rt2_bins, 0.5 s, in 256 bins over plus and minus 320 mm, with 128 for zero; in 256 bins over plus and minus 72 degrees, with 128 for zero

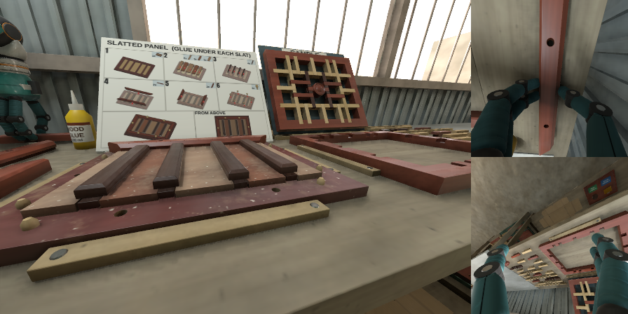R 371 -371 202, 29 -17 -94, 2 98 -17, 126, tips 0 -75 146, 12 74 147, -12 74 147. L 458 657 27, -2 -1 -100, 85 52 -2, 26, tips 0 22 145, 12 -22 146, -12 -22 146. Base. Head 14 17. Camera 181 23 94, 93 23 -30, 25 -97 0

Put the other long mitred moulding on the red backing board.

0 128 128 128 128 128 128 0 128 128 128 128 128 128 128 128 128 88 131 142 128 128 122 232 128 128 128 128 128 128 128 128 128 128 128 128 128 128
